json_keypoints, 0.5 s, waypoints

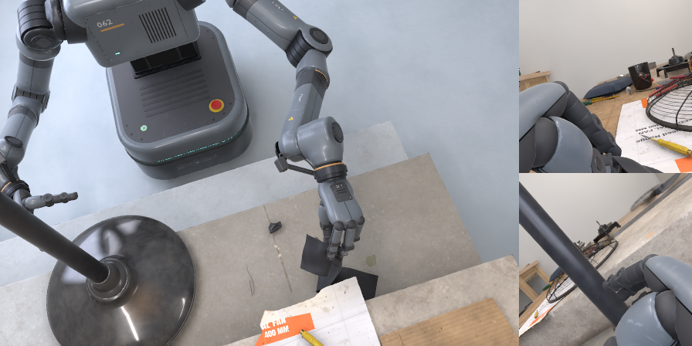R 542 -269 221, 35 92 -18, 94 -34 9, 96, tips 17 -13 122, 29 106 124, 6 107 125, -18 107 121. L 812 268 282, 57 -28 -77, -82 -24 -52, 0, tips 17 -39 124, 24 -51 125, 6 -47 124, -14 -43 56. Camera 1102 163 1302, -44 1 -90, 27 95 -12
{"right": {"points": [500.1, -379.8, 242.6, 487.7, -249.7, 216.3, 596.4, -289.0, 226.4], "thumb": [16.8, -12.7, 121.9], "index": [29.1, 105.9, 123.5], "middle": [5.6, 107.0, 124.6], "ring": [-18.0, 106.8, 121.1]}, "left": {"points": [743.2, 301.6, 374.3, 803.4, 265.1, 276.6, 819.8, 270.0, 286.9], "thumb": [17.1, -38.8, 123.9], "index": [23.8, -50.9, 125.1], "middle": [5.6, -47.1, 123.8], "ring": [-13.6, -43.2, 56.1]}}

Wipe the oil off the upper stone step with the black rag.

{"right": {"points": [500.3, -379.8, 242.5, 487.8, -249.7, 216.3, 596.5, -288.9, 226.3]}, "left": {"points": [737.8, 321.8, 275.6, 797.9, 285.3, 177.9, 814.3, 290.1, 188.2], "thumb": [18.9, -54.7, 118.0], "index": [22.8, -40.5, 120.9], "middle": [5.6, -41.7, 120.9], "ring": [-13.4, -42.7, 56.3]}}
